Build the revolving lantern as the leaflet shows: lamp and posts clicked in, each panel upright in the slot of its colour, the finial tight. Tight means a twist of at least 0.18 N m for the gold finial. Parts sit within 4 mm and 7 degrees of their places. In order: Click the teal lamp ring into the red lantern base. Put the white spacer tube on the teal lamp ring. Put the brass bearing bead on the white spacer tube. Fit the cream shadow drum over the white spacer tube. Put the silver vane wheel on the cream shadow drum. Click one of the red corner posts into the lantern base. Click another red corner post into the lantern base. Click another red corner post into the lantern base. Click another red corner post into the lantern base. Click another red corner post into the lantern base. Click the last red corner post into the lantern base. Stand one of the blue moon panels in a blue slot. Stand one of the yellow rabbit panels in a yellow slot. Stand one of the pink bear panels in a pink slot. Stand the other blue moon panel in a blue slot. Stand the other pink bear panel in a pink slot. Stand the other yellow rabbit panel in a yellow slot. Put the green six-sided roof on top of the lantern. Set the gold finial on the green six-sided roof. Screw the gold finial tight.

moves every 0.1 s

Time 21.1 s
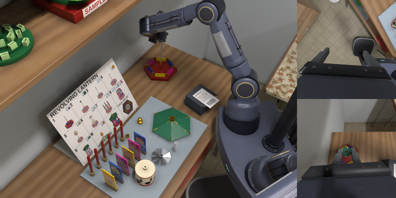C549 R520751568532574559588500452029e561666504 L549723303500600500485500599110e617653340

R504500507
R506501515
R507501518
R505501515
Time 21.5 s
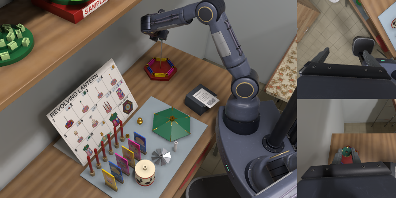C549 R521751573532574559588500452029e561667506 L549723303500600500485500599110e617653340

R503503508
R502505503
R501506500
R501506500
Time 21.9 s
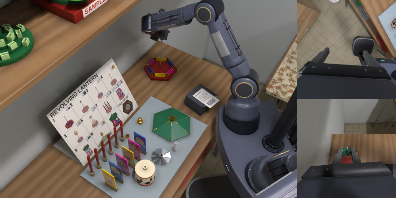C549 R522753575532574559588500452029e560668507 L549723303500600500485500599110e617653340

R501506500
R502506500
hold
R501501499
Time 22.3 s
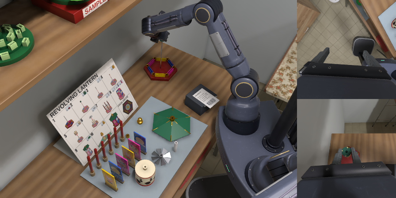C549 R522756576532574559588500452029e559669507 L549723303500600500485500599110e617653340

hold
hold
R501516500
R501533500
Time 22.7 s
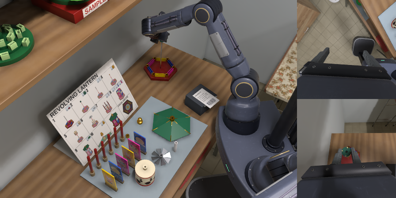C549 R522759575532574559588500452029e558670507 L549723303500600500485500599110e617653340

R501544500
R501548500
R501551500e479527510
R501550500
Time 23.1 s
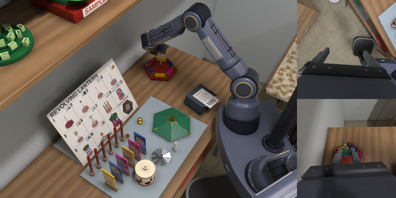C549 R522779576533574559588500452029e549680511 L549723303500600500485500599110e617653340

R501550500
R501549500
R501541499
R501534499
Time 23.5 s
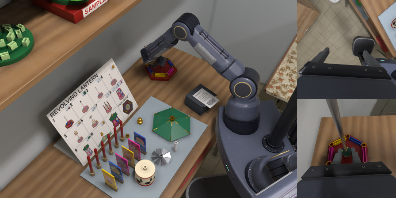C549 R522800575533574559588500452029e540694513 L549723303500600500485500599110e617653340

R501521500
R501511500
R501506500
R501506499
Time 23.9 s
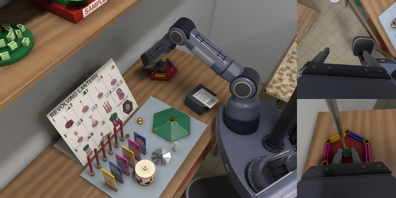C549 R522806576532574560588500452029e538699513 L549723303500600500485500599110e617652340

R501509499499500500500
R501512499
hold
hold
